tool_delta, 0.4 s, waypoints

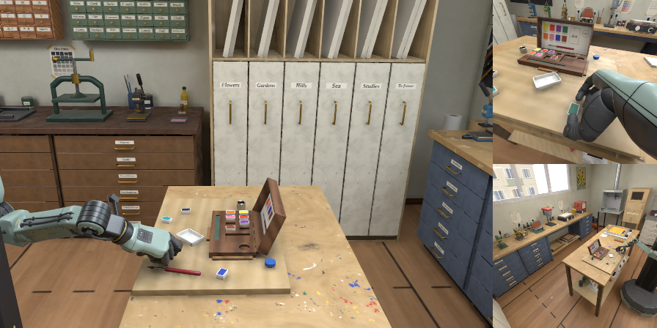R -245 677 1032, 0 87 50, 100 1 -2, 20, tips 22 29 129, 23 84 130, 8 52 89, -13 49 79. Base. Camera 713, 0 35 94, 100 -1 0

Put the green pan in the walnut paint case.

R501500507499500500494t500501500i500494500m500500499r500500500 B500500500
